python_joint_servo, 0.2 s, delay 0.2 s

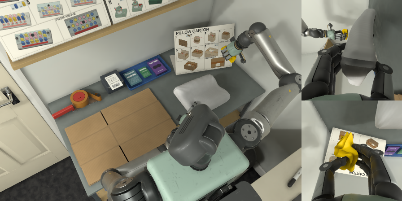R joints 106 81 -88 86 -84 -10 3, 551 -622 264, 42 -16 -90, 4 99 -16, 11, tips 0 -12 143, 23 9 145, 0 16 146, -23 10 145. L joints 31 11 -91 109 26 -18 9, 373 -292 178, 44 -90 4, 27 8 -96, 28, tips 0 33 144, 23 -15 147, 0 -13 147, -23 -11 147. Torso joints 740. Camera -100 259 1258, 49 -27 -83, -48 -88 1
right.servo_j([1.850, 1.419, -1.535, 1.500, -1.461, -0.178, 0.050])
right.gripper.move(0.011)
right.move_thumb(0.000, -0.012, 0.143)
right.move_index(0.023, 0.009, 0.145)
right.move_middle(0.000, 0.016, 0.146)
right.move_ring(-0.023, 0.010, 0.145)
left.servo_j([0.549, 0.193, -1.584, 1.899, 0.447, -0.311, 0.154])
left.gripper.move(0.028)
left.move_thumb(0.000, 0.033, 0.144)
left.move_index(0.023, -0.015, 0.147)
left.move_middle(0.000, -0.013, 0.147)
left.move_ring(-0.023, -0.011, 0.147)
torso.move(0.740)

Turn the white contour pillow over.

right.servo_j([1.850, 1.420, -1.534, 1.502, -1.461, -0.179, 0.052])
right.gripper.move(0.000)
right.move_thumb(0.000, 0.007, 0.133)
right.move_index(0.023, 0.001, 0.141)
right.move_middle(0.000, 0.003, 0.142)
right.move_ring(-0.023, 0.001, 0.141)
left.servo_j([0.771, 0.250, -1.630, 1.814, 0.337, -0.119, -0.066])
left.gripper.move(0.012)
left.move_thumb(0.000, 0.009, 0.137)
left.move_index(0.023, -0.002, 0.142)
left.move_middle(0.000, 0.002, 0.141)
left.move_ring(-0.023, 0.004, 0.141)
